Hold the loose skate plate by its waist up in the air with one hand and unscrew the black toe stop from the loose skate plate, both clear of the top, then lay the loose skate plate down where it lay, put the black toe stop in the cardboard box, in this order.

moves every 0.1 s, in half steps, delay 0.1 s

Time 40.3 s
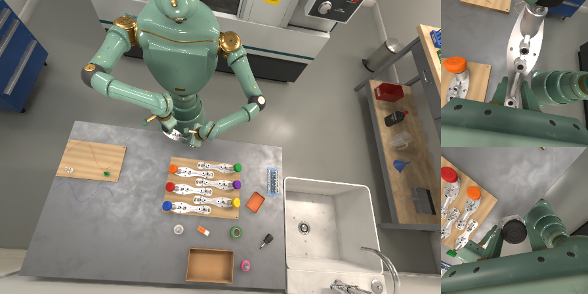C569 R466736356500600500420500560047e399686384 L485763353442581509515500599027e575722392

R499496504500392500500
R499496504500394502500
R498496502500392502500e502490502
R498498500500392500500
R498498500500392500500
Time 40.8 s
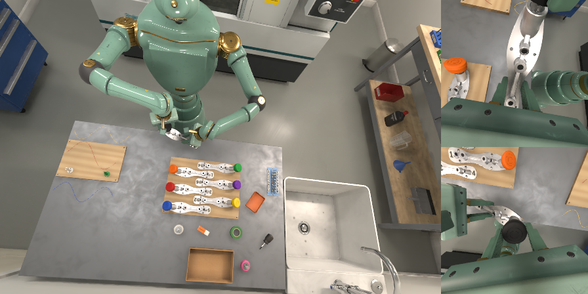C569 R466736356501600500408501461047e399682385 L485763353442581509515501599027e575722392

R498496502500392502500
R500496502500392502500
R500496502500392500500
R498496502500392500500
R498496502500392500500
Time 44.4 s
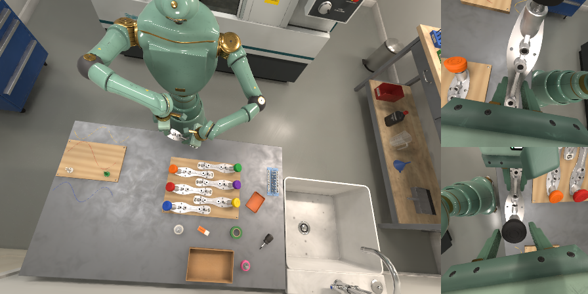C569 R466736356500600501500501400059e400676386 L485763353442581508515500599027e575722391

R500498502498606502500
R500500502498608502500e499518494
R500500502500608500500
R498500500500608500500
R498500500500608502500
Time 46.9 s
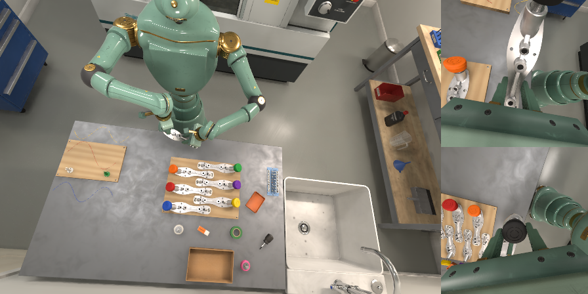C569 R466736356500600500452500587047e399686384 L485763353442581509515500599027e575722392

R498498502502392500500
R498498502500392502500
R500498502500392502500
R500498502500392502500
R498498502500392502500
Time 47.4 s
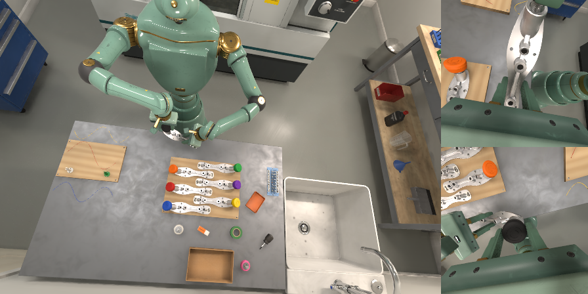C569 R466736356501600500400501502047e399681385 L485763353441581509515500599027e575722392

R498498502500392502500 L500498502500500498500
R498498502500392502500
R498498502500392502500e502494502
R498496500500392500500
R500496500500392500500
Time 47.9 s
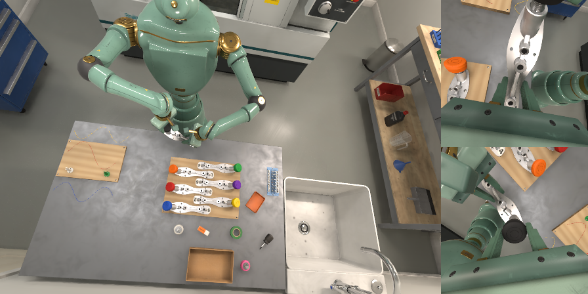C569 R466736356501600501448501414047e400678386 L485763353442581508515500599027e575723392

R500496502498392500500
R500498502500392500500
R498496502500392500500
R498498500500392500500
R498498502500394500500
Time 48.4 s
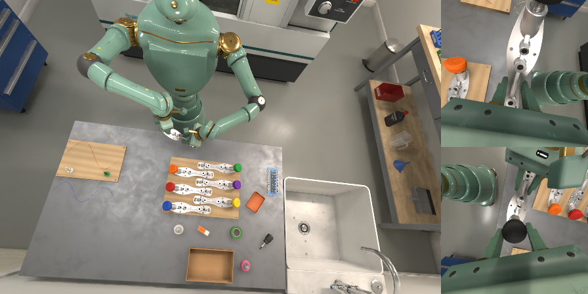C569 R466735356501600501548500412047e400675386 L485763353442581509515500599027e575723391

R500496502500394500500
R500496502500392500500
R498496502500392500500
R498496502500392500500
R498496502500400500500
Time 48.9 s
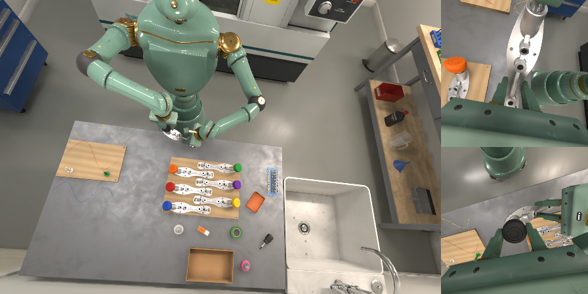C569 R466735356501600501600499497047e400673387 L485763353442581509515500599027e575723391

R498496502500438502500
R500496502500478502500
hold
hold
R498498502500546502512
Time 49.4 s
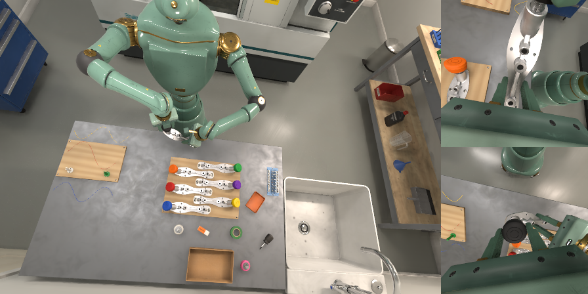C569 R466735356501600501594499535047e401672387 L485763353441581509515500599027e575723391

R498498502500592502500
R498498502500606502500
R498500500500606502500
R500502500500606502500
R500502502500604500500
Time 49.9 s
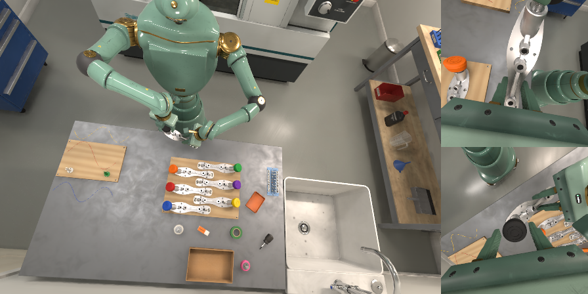C569 R465735356500600501588500452059e401673387 L485764353442581509515500599027e575722391

R500500502500604500500
R500500502500606500500
R500502502500606502500e499518494
R500502502500606502500
R500500500498606500500
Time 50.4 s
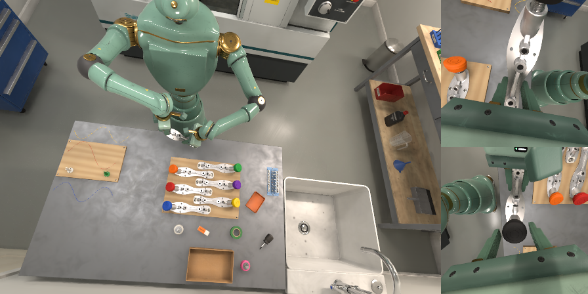C569 R466736356500600501504501400059e400676386 L485763353442581509515500599027e575722391

R498498502498604500500
R498500502500604502500
R500500502500606502500
R502498502500606500500
R500498502500606500500
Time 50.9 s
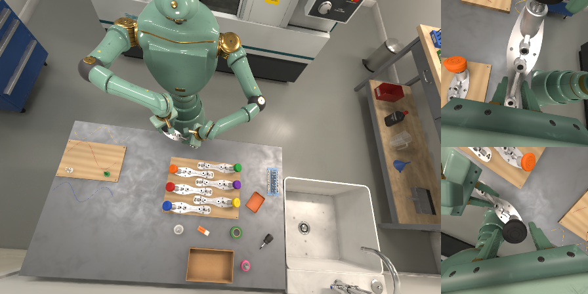C569 R466736356500600501417500444059e400679385 L485763353442581509515500599027e575722391

R498500502500606502500
R500500502500604502500
R500498502500604502500
R500498500500606502500
R498500502500606502500
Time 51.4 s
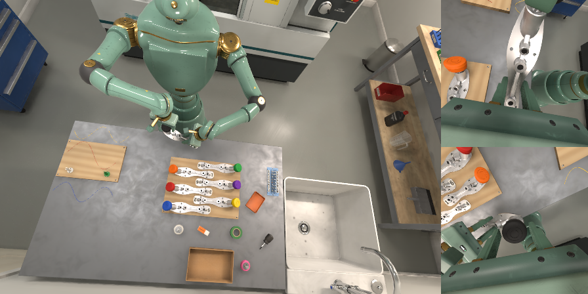C569 R466736356500600501409499541059e399682385 L485763353442581509515500599027e575722391

R500500502498606502500
R500498502498606502500
R500498502500604500500e497524496
R500500502500604500500
R500500502500606502500
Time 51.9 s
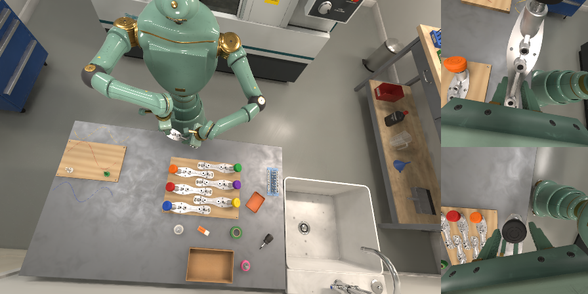C569 R466736356500600501498499600059e399688383 L485763353442581509515500599027e575722391

R500500502500606502500
R500500502500590500478
R500500502500514500500
R498498502500434500500
R500498502500400500500
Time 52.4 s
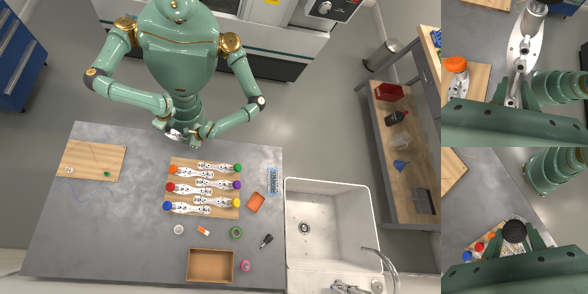C569 R466736356500600501540499591047e399691383 L485763353442581509515500599027e575722391

R500498502500394500500
R498496502500394500500
R498496502502394500500
R498496502502394500500
R500498502500394500500
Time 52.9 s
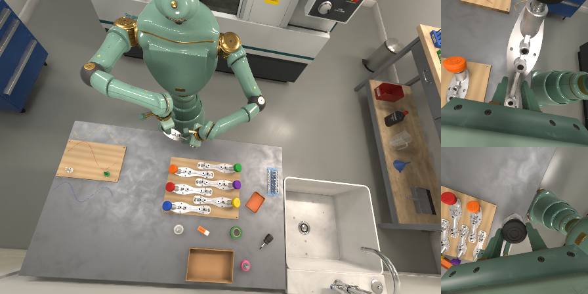C569 R466736356500600501443500582047e399685384 L485763353442581509515499599027e575722391

R498498502500394500500
R498498502502396500500
R498496502502396502500
R498496502500394502500
R500498502500394500500
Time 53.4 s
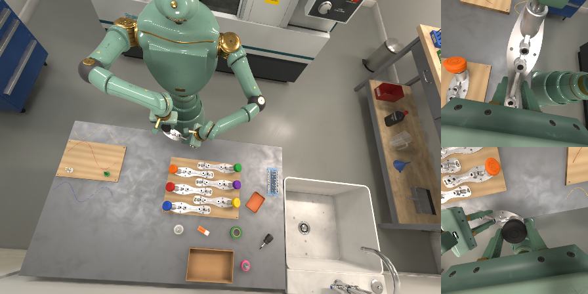C569 R466735356501600501400501495047e399680385 L485763353442581509515500599027e575723391

R498498500500394500500
R498496500500394500500
R498496502500394502500
R500496502498394500500
R500498502500396500500
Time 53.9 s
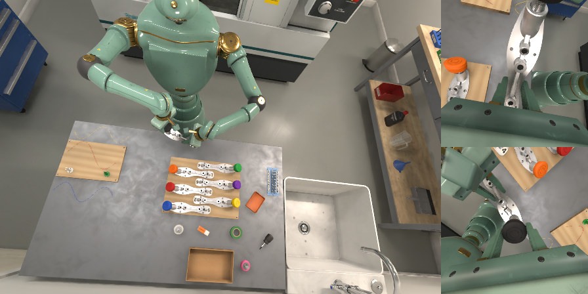C569 R466735356501600501453501412047e400677386 L485763353442581509515500599027e575723391

R498496500500394500500
R498496500500394500500
R500496502500394500500
R500496502500394500500
R500496502500394500500
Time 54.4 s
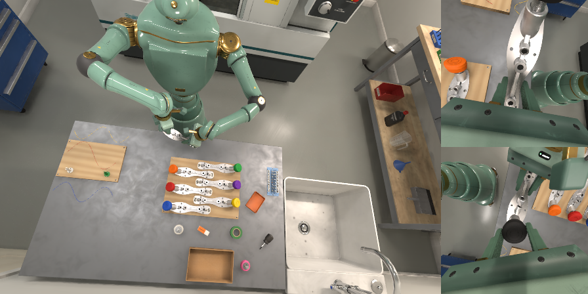C569 R466735356501600501551500414047e400674387 L485763353442581509515500599027e575723391

R498496502500396500500
R498496502500396500500
R498496502500394500500
R498496502500394500500
R498496502500402500500
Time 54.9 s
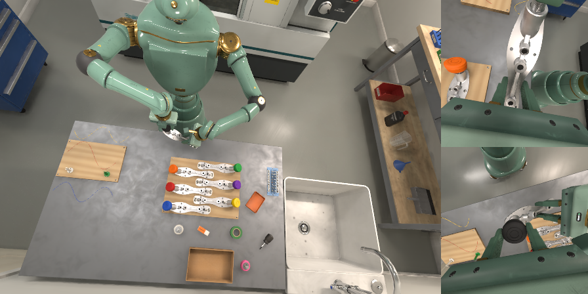C569 R466735356501600501600499498047e401672387 L485763353442581509515500599027e575722391

R498496502500440500500
R498496502500480502500
hold
hold
R500498502500500500500
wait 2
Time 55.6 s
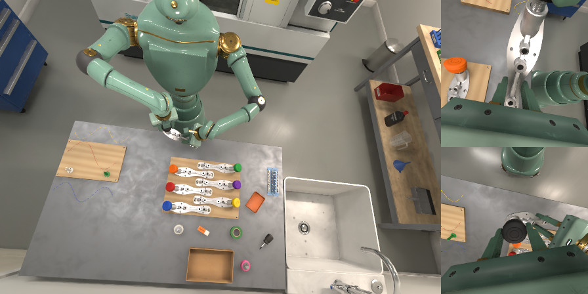C569 R466735356501600501594499535047e401672388 L485763353442581509515500599027e575722391

hold
R498496502500546502512
R498496502500592502500
R498496500500606502500
R498500502502606502500
R500502502500604500500
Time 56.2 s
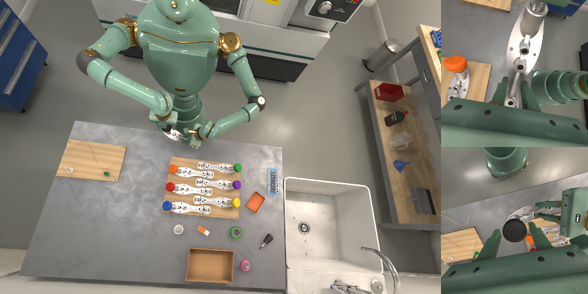C569 R466735356500600501598500480059e401672387 L485764353442581509515500599027e575722391

R500500500500604500500
R500500502500606502500
R500502502500606502500
R500502502498606500500
R500500500498606500500
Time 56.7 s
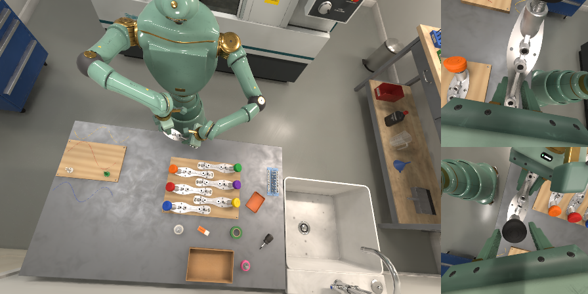C569 R466735356500600501535501406059e401674387 L485763353442581509515500599027e575722391

R498500502500604500500
R500500502500604502500
R500498502500606502500
R500498502500606500500
R498500502500606500500
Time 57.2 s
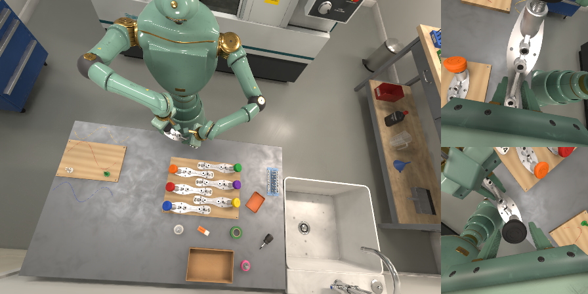C569 R466735356500600501438500421059e400676386 L485763353442581509515500599027e575722391

R498500500500606502500
R500498500500604502500
R502498502498604502500e499518494
R500500502498606502500
R498500502500606500500
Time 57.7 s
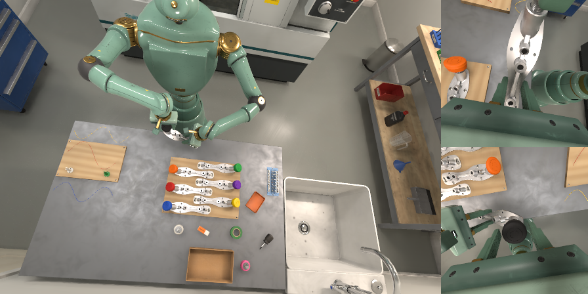C569 R466735356500600501401500512059e400679385 L485763353442581509515500599027e575722391

R498500502500606500500
R500498502500604502500
R500498502500604502500
R500500502500606502500
R500500502500606500500
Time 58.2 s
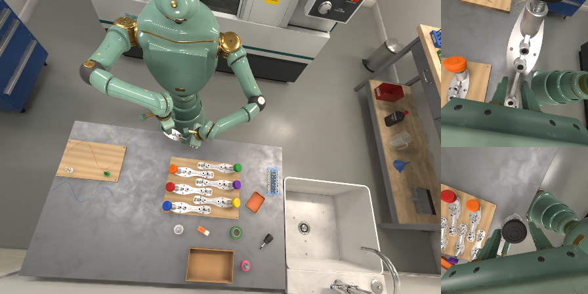C569 R466735356500600501458499591059e399683384 L485763353442581509515500599027e575722391

R500498502500604500500
R500498502500604502500
R500500502500598502500
R500500502500560500500
R500500500500520500500
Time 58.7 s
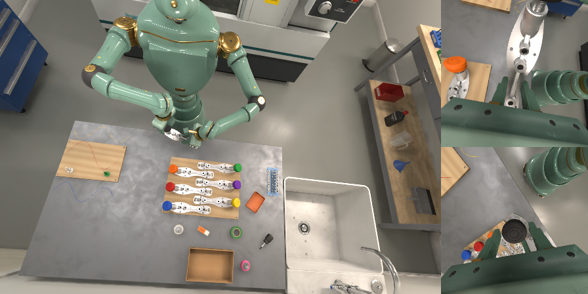C569 R466735356500600501554499584059e399688384 L485763353442581509515500599027e575722391

hold
R500498502
R500498502500492500478
R498498502500454500500
R498498502500414498500
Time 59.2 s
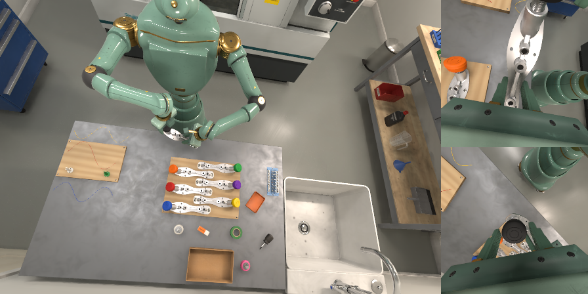C569 R466736356500600501559499580051e399688383 L485763353442581509515500599027e575722391

R500498502500398498500
R500498502500396500500
R500496502500396500500
R500496502500394500500
R498498502502394500500
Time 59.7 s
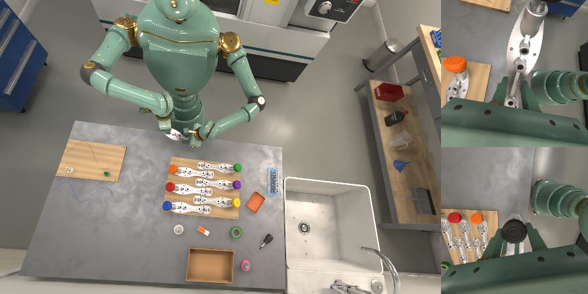C569 R466735356500600501471499596047e399683384 L485763353442581509515500599027e575722391

R498498502502396500500
R498498502502396500500
R498496502500394500500
R498496502500394502500
R498498502500396502500
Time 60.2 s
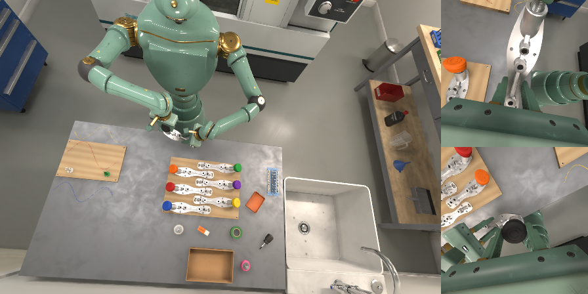C569 R466735356501600500403501525047e399679385 L485763353442581509515500599027e575722391

R498498502500396502500
R498498502500396502500
R498498502500396502500
R498498502500394502500
R500496500498394500500
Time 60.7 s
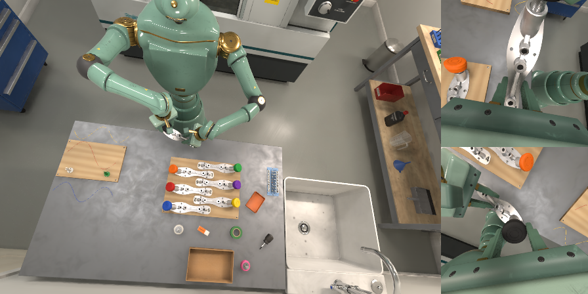C569 R466735356501600501427501432047e400676386 L485763353442581508515500599027e575722392

R500496500498396500500
R498496502498396500500
R498496502498394500500
R500496500500394500500
R500496500500396500500
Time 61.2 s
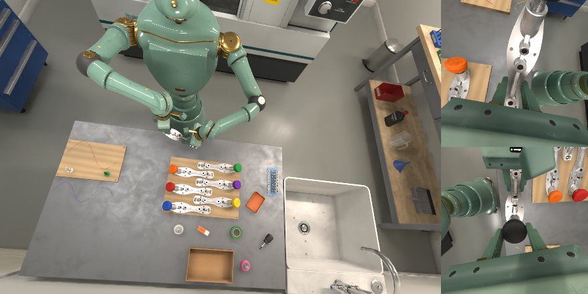C569 R466735356501600501520500402047e400673387 L485763353442581508515501599027e575722392

R500496502500396500500
R498496502500394500500
R498496502500394498500
R498496502500396498500
R498496502500396500500
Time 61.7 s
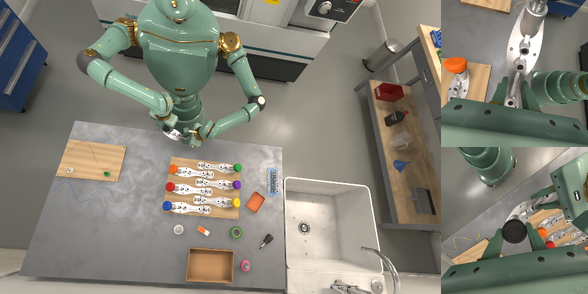C569 R466735356501600501594500466047e401672388 L485763353442581509515500599027e575722392

R500496502500402500500
R500496502500440500500
hold
hold
hold
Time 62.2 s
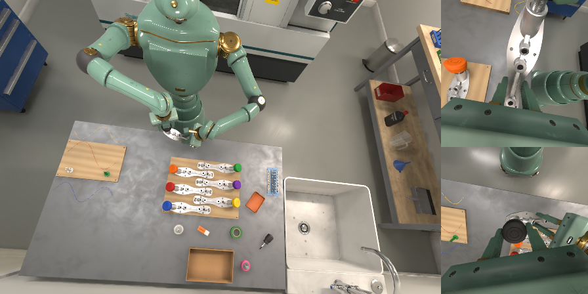C569 R466735356501600501595499531047e401671388 L485763353442581509515500599027e575722392

R500498502500500500500
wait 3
R498496502500546502512
R498496502500590502500
R498496502500604502500
R498500502500606500500
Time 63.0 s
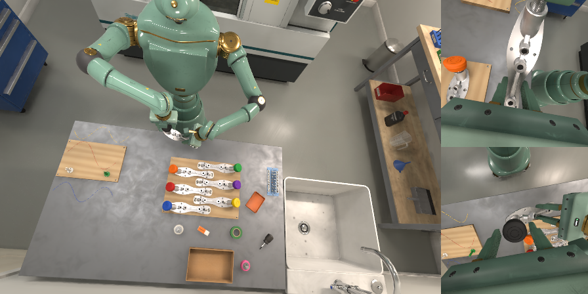C569 R466734356500600501599500488059e401671388 L485764353442581509515500599027e575722392

R498502500500606500500
R500500502500606502500
R500500502500606502500
R500500502500606500500
R498500502498606500500
